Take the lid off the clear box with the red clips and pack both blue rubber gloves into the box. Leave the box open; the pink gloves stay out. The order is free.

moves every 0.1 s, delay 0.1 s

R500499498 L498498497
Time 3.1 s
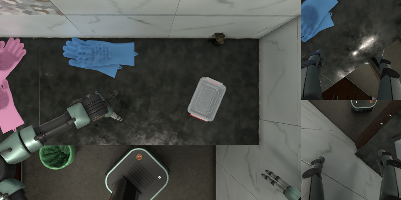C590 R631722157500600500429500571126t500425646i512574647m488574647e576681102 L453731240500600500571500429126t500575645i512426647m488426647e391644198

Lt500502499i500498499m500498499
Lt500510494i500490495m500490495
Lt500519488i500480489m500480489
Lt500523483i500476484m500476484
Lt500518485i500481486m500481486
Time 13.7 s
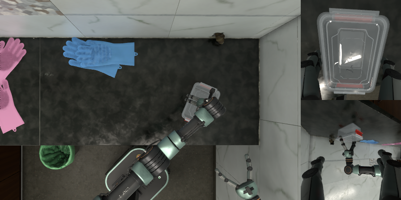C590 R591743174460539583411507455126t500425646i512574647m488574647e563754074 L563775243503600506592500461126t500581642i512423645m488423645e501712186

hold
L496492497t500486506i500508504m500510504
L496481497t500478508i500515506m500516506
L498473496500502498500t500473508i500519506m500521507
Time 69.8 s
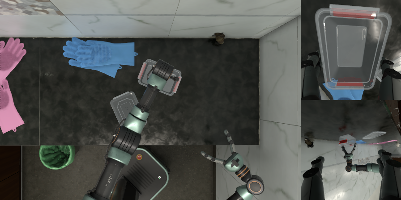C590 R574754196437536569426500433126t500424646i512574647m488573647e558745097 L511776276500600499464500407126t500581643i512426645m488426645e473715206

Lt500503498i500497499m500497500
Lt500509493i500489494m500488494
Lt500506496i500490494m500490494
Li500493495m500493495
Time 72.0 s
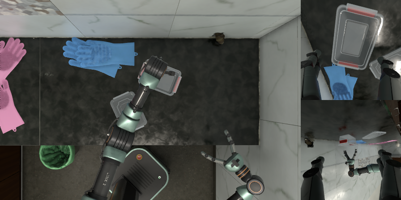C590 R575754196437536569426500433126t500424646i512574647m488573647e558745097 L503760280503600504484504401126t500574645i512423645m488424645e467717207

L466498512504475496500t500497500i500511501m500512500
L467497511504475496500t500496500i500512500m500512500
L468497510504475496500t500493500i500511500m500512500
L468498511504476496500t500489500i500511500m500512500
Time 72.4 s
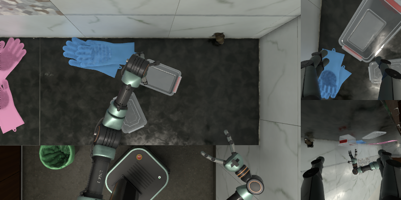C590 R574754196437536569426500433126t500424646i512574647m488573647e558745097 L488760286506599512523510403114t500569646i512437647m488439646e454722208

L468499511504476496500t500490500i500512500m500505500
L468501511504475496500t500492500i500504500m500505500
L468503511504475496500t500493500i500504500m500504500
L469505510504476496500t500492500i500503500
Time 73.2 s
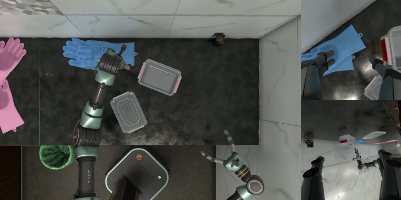C590 R574754196437536569426500433126t500424646i512574647m488573647e558745097 L459765298503596527584512447082t500553646i512454647m488454646e433723207

L467520511504475496500t500499499i500497500m500497500
L468521511505476496500
L470520511505477497500
L472519509504479497500
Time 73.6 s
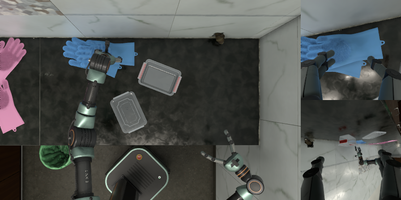C590 R574754196437537569426500433126t500424646i512574647m488573647e558745097 L445774304498594533598508482081t500550646i512452647m488452647e427723206

L480513506503484497500
L487508504502489499500
L494503501501495500500
hold
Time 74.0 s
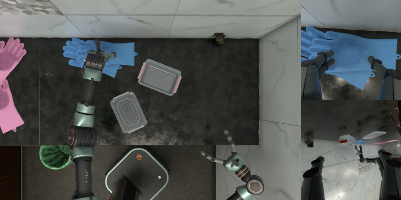C590 R574754196437537569426500433126t500424646i512574647m488573647e558745097 L437780307494593535600505504082t500550645i512452647m488452647e428723207

hold
hold
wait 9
L500506502502501501500
L499514505503502501500
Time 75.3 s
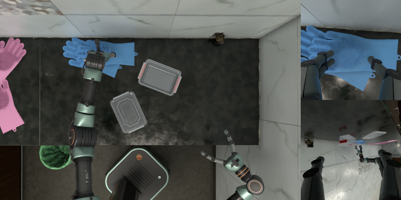C590 R574754196437537569426500433126t500424646i512574647m488573647e558745097 L437780307493593536600506504082t500550645i512452647m488452647e428723207

L499518506503502501500
L499517506503501502500
L500514502
L500510499
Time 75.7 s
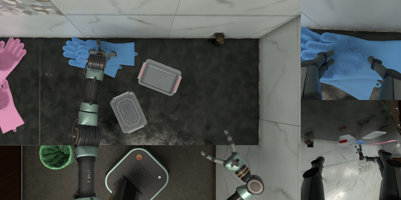C590 R574754196437537569426500433126t500424646i512574647m488573647e558745097 L437788310492592539600508502082t500550645i512452647m488452647e434722209

L500505498501501500500
hold
L499499497
hold
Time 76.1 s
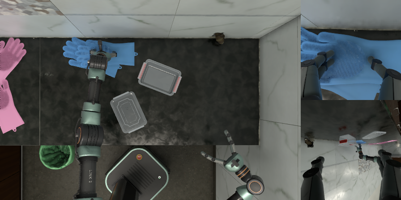C590 R574754196437536569426500433126t500424646i512574647m488573647e558745097 L437791311492591540600508501082t500550645i512452647m488451646e436721209

hold
hold
Lm500499501
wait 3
L499500498500500501500
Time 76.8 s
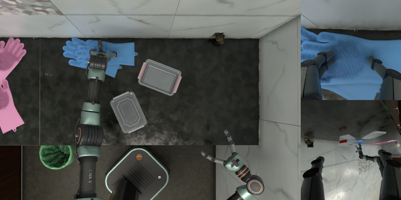C590 R574754196437536569426500433126t500424646i512574647m488573647e558745097 L437791311492591540600508501082t500550645i512452647m488451647e435721209

L499500498500500502500m500499500
L500499498
hold
hold
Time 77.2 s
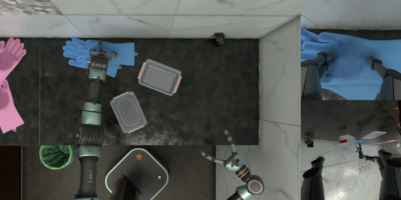C590 R574754196437536569426500433126t500424646i512574647m488573647e558745097 L437791311490591540599510501082t500550645i512452647m488452647e436721209

Lt500499500
hold
Lm500498500
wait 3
L499500498500500501500m500498499
hold
L500499498
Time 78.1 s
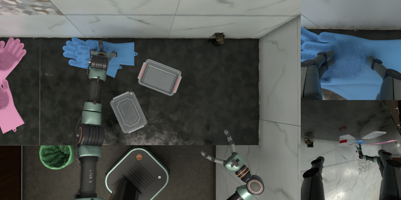C590 R574754196437536569426500433126t500424646i512574647m488573647e558745097 L437791311490591540599511501082t500550645i512452647m488452646e437721209

L500499498
Lt500499501m500498500
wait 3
Lm500498501
hold
Lt500497500i500502500m500502501
Lt500494500i500504500m500505500
Lt500486499i500510500m500511500
Lt500477497i500516499m500518499
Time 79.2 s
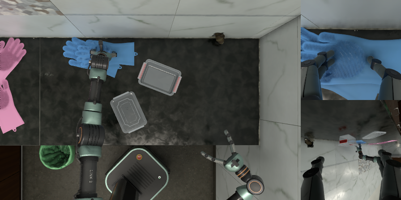C590 R574754196437536569426500433126t500424646i512574647m488573647e558745097 L437791311490591540599511501079t500549646i512453647m488452647e437721209

Lt500475496i500518498m500521498
L501499498501500501500t500478495i500517497m500523497
Lt500486497i500512498m500520497
L502500497500500500500t500497500i500504500m500512499
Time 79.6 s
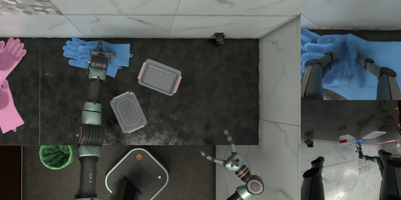C590 R574754196437537569426500433126t500424646i512574647m488573647e558745097 L436791311488591541599512501040t500525643i512472645m488464646e437721209

L502499497500500500500t500507502i500496501m500503500
L503499498500500501500t500516503i500488502m500495501
Lt500511503i500493502m500498501
L502499498500500501500t500510502i500495501m500498501
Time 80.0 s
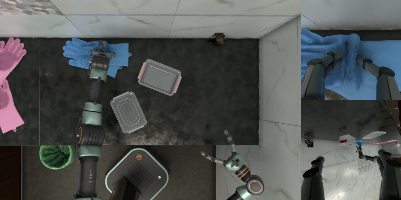C590 R574754196437536569426500433126t500424646i512574647m488573647e558745097 L436791311487591541599513501035t500524643i512474645m488470646e437721209

Lt500501501i500501500m500503500
L502500497500500501500t500495500i500504500
L502500497500500502500t500487497i500509498m500511498
Lt500479494i500515496m500517496
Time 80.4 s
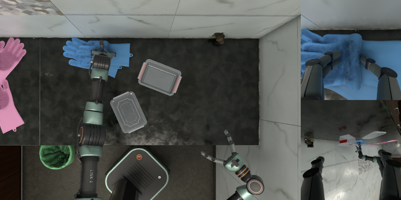C590 R574754196437537569426500433126t500424646i512574647m488573647e558745097 L436791311486590540599515501048t500532645i512469646m488465647e438721209

L500499498500500502500t500477492i500517495m500521495
L501499498500500502500t500482494i500515497m500520496
L501498498501500502500t500489497i500511498m500515497
L501498497501500502500t500494500i500506500
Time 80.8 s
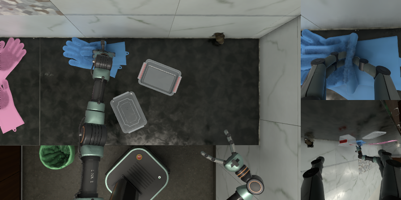C590 R574754196437537569426500433126t500424646i512574647m488573647e558745097 L437791311483590540598519501011t500511639i512485642m488480644e440720210

L501499497500500502500t500497501i500504501m500507499
Lt500500502i500501501m500504500
Lt500502502i500501501m500503500
Lt500502502i500500501m500503500
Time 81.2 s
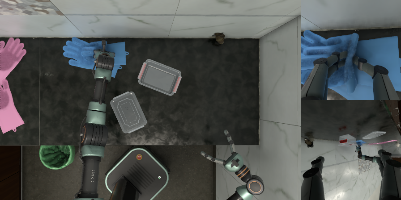C590 R574754196437536569426500433126t500424646i512574647m488573647e558745097 L437791311480589540598521501010t500511642i512486645m488481645e441720210

Lt500496499i500505499m500507498
Lt500488495i500511496m500514496
Lt500483492i500515494m500518494
hold
Lt500484492i500514495m500517494
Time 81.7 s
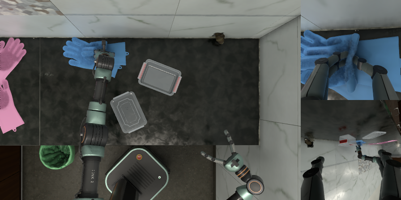C590 R574754196437536569426500433126t500424646i512574647m488573647e558745097 L437791311480589540598521501008t500510643i512488645m488483646e441720210

hold
Lm500517494
hold
hold
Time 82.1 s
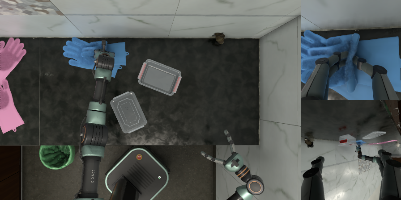C590 R574754196437536569426500433126t500424646i512574647m488573647e558745097 L437791311480589540598521501007t500510643i512488645m488484646e441720210

Lt500483492i500514494
hold
Lm500517493
L500494498
L500486498i500515494m500518493
L500478498
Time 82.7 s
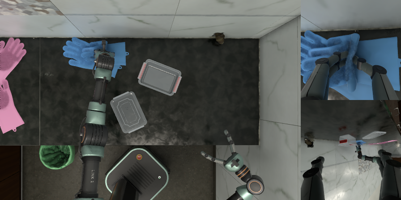C590 R574754196437537569426500433126t500424646i512574647m488573647e558745097 L437790311480589540598521501007t500510643i512488645m488484646e440721210

L500473497
L501466496501500501500
L504460495
L506455495500501502500
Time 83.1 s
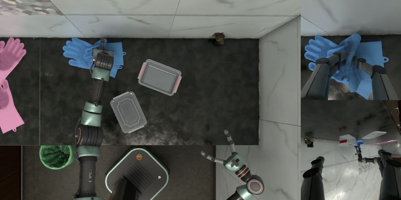C590 R574754196437537569426500433126t500424646i512574647m488573647e558745097 L437780311480589541598522501007t500510643i512488645m488485646e435723208

L508449495500501503500
L509446494501501503500
L509446494501501503500
L511447493500501503500
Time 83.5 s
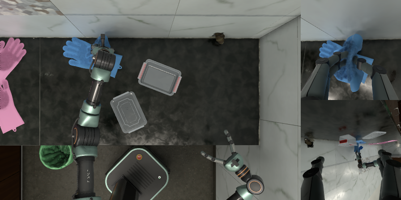C590 R574754196437537569426500433126t500424646i512574647m488573647e558745097 L441756309477588542597526500006t500510643i512488645m488485646e432721209

L514449491500501502500t500483491
L524455487501503506500
L534467482502505511500
L544480478503506513500
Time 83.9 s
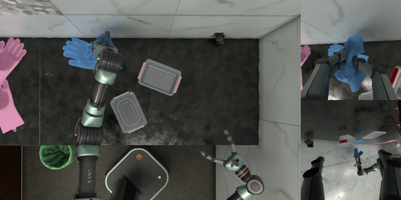C590 R574754196437537569426500433126t500424646i512574647m488573647e558745097 L449736305472585544594533497006t500510643i512488645m488485646e436717211

L548492476504506514500
L550499475503507515500
L548500476503506515500
L548500476504506514500
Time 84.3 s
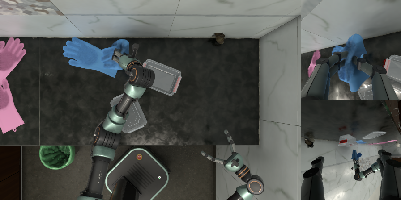C590 R575754196437537569426500433126t500424646i512574647m488573647e558745097 L470733295460576551585552490006t500509642i512488645m488485646e453725207

L548500475503507514500
L548500475503507515500
L549500476504506515500
L548500476504506514500
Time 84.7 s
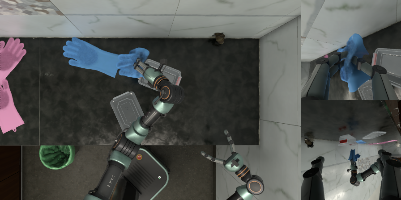C590 R574754196437537569426500433126t500424646i512574647m488573647e558745097 L491734285450563559571569485005t500509642i512487646m488485646e472731197

L549500476503507514500i500516493
L547501476503507514500t500485493
L543500477503506514500
L535500481503505511500
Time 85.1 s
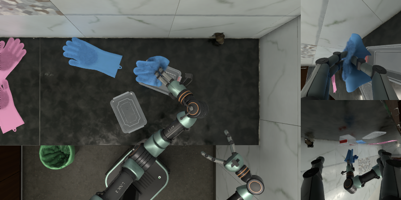C590 R575754196437536569426500433126t500424646i512574647m488573647e558745097 L512734276445550567554583483005t500508642i512487646m488485647e489731185

L525499487502504508500m500517492
L513500493501502504500
hold
hold
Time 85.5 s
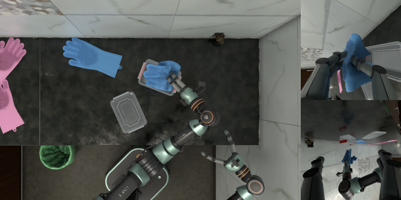C590 R575754196437536569426500433126t500424646i512574647m488573647e558745097 L522734271443542571544588483004t500508642i512487646m488485647e497729179

hold
L499499499500501501500
L499498498
hold
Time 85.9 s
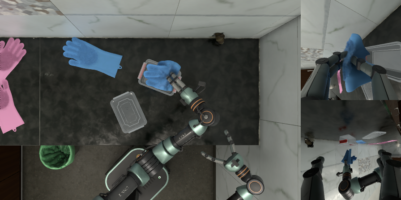C590 R575754196437536569426500433126t500424646i512574647m488573647e558745097 L522734271443542571544588483004t500508642i512487646m488485647e497729179

hold
hold
hold
L499499499
